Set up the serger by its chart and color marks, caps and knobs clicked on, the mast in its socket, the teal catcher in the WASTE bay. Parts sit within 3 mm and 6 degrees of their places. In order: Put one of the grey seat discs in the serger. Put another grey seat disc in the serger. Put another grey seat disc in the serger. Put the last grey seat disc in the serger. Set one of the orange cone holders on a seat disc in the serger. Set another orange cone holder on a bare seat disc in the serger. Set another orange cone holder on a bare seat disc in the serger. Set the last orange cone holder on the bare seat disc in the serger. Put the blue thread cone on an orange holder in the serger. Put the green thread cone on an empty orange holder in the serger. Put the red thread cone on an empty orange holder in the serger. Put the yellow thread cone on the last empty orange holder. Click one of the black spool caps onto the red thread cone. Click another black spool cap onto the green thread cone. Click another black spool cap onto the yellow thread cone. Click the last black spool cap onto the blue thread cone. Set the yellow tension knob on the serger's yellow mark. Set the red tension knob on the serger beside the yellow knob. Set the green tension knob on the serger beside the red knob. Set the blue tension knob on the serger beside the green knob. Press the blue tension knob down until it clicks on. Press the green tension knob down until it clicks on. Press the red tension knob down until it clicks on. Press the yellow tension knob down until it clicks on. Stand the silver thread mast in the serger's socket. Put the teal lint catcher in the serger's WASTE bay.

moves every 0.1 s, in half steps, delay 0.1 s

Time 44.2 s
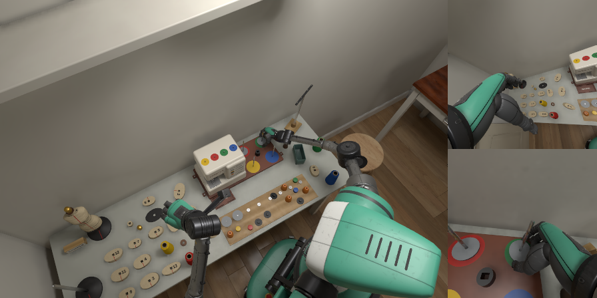C562 R541869461458590490481502598033t515513625i515577625m506545563r490542556l478542551e624786394 L464724311500600499578499438096t515512623i521394624m504394625r487393622l472396602e476737238

Rt500497500i500503500
Rt500492500i500510500m500499504r500498502l500499501
Rt500494500i500512500m500500506r500499506l501498505
Rt500497500i500511500m500500506r500500505l500498504
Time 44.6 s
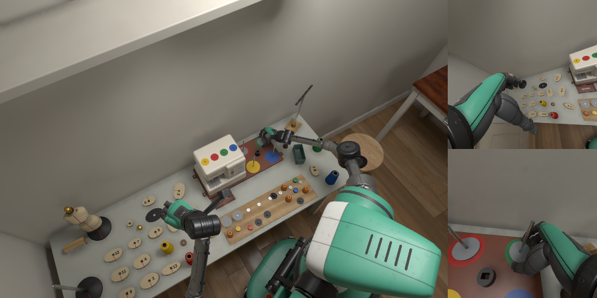C562 R541869461458590490481502598038t515510625i515581625m506544564r490541557l478542551e624787394 L464724311500600499578499438096t515512623i521394624m504394625r487393622l472396602e476737238

Rm500500506r500500503l500499506
R506488500m500499505r500500502l500499504
R514470503t500504500i500496500r500499504l501500504
R524450505t500508500i500490501m500500499r500500501l501500500
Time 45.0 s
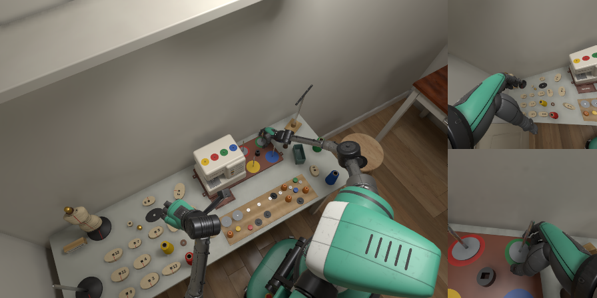C562 R541868461458590490481502598047t515506625i515591625m506544572r490540562l478539557e625786394 L463725311500600499578499438096t515512623i521394624m504394625r487393622l472396602e476737238

R528434504t501508500i501490501m500500497r500500497l501501497
R531420498500496500500t500498500i500500499m500500501r500500502l500500501
R534406490500494500500t500494500i500504499m500500503r500500502l500500502
R530402474500492500500r500501503l500500502
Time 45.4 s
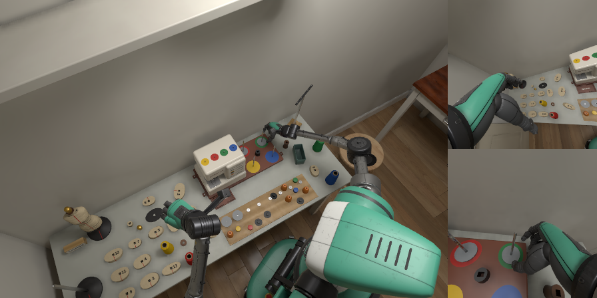C562 R546857462458590490481502598035t515513625i516582626m506544571r490540562l479540557e635778395 L464724311500600499578499438096t515512623i521394624m504394625r487393622l472396602e476737238

R522404457499490501500r500500502l500500501
R506416437499488501500
R492430419500486500500
R480452406499486499500
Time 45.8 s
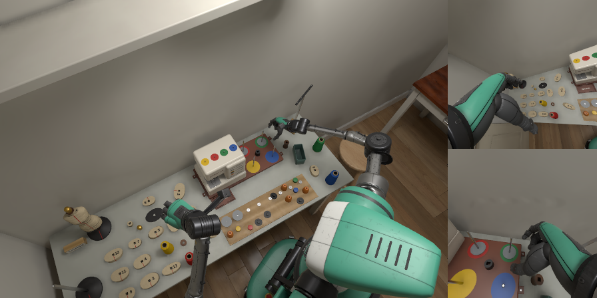C562 R552837456458590488475501597043t515507625i515587625m506544574r490540566l479539560e648767392 L464724311500600499578499438096t515512623i521394624m504394625r487393622l472396602e476737238

R472470400499486499500
R466488397499484501500
R462502396499484501500
R458512397500484500500
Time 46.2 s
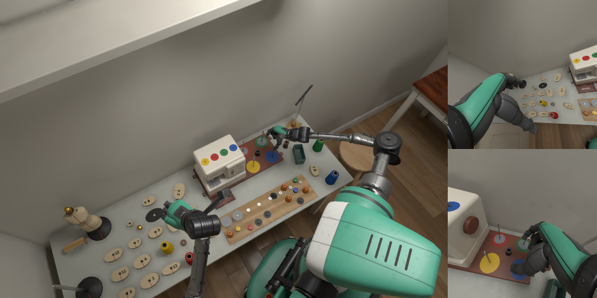C562 R547828432460590484464500593044t515507625i515587625m506544574r490540566l479539560e653762389 L464725311500600499578499438096t515512623i521394624m504394625r487393622l472396602e476737238

R458520400500484500500
R456524404500484500500
R455528403500484500500
R453532404500486500500e464534515
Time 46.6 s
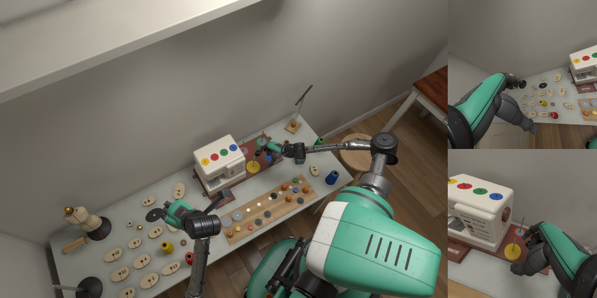C562 R538831410462590480453500588044t515507625i515587625m506544574r490540566l479539560e650765391 L464724311500600499578499438096t515512623i521394624m504394625r487393622l472396602e476737238

R453534407500486500500
R452534408500486500500
R453536407500488500500
R452534408500490500500
